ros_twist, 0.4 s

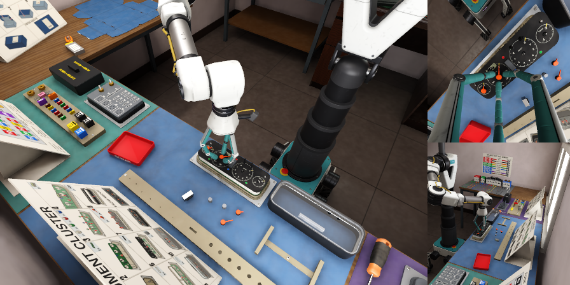R 452 -190 59, 0 0 -100, 96 28 0, 21, tips 0 -17 200, 15 9 200, -15 8 200. Base. Camera 811 62 684, -49 -38 -79, -62 78 0

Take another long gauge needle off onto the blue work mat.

twist: {linear: {x: -0.001, y: 0.001, z: -0.001}, angular: {x: 0.00, y: 0.00, z: 0.00}}
gripper: {position: 0.015}
thumb: {thumb_x: 0.000, thumb_y: 0.010, thumb_z: 0.000}
index: {index_x: -0.008, index_y: -0.008, index_z: -0.001}
middle: {middle_x: 0.008, middle_y: -0.003, middle_z: 0.000}
cmd_vel: {linear: {x: 0.000, y: 0.000}, angular: {z: 0.000}}
